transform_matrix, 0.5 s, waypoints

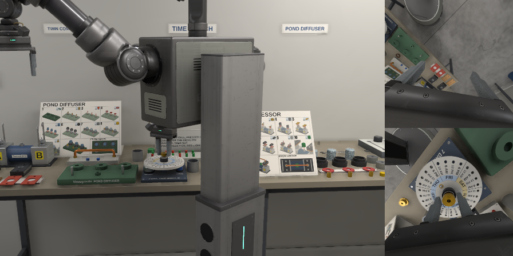R 385 -94 101, 0 0 -100, 92 39 0, 38. L 417 477 480, 0 0 -100, 0 100 0, 110. Base. Camera -899 822 587, 74 -63 -23, -64 -77 0
right matrix: -0.386 0.923 0.005 0.385 0.923 0.386 -0.002 -0.094 -0.004 0.004 -1.000 0.101; gripper: 0.038
left matrix: -1.000 0.000 0.000 0.417 0.000 1.000 0.000 0.477 0.000 0.000 -1.000 0.480; gripper: 0.110
base: 0.000 0.000 0.000

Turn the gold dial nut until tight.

right matrix: -0.982 0.191 0.001 0.385 0.191 0.982 -0.005 -0.094 -0.001 -0.004 -1.000 0.101
